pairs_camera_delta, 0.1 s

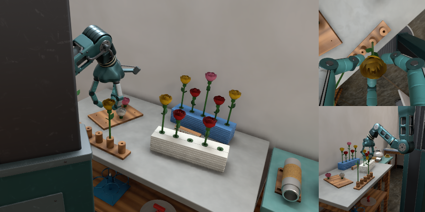R -172 -9 829, -8 88 47, -26 44 -86, 36, tips 0 -24 151, 24 14 150, -24 14 150. Base. Camera 583, 8 -88 -46

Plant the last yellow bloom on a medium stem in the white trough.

position x=-2 y=+14 z=+7 rotation rx=-0.5 ry=-0.3 rz=+0.4 grip=-28 thumb thumb_x=+0 thumb_y=+23 thumb_z=-12 index index_x=-30 index_y=-18 index_z=-18 middle middle_x=+31 middle_y=-19 middle_z=-18
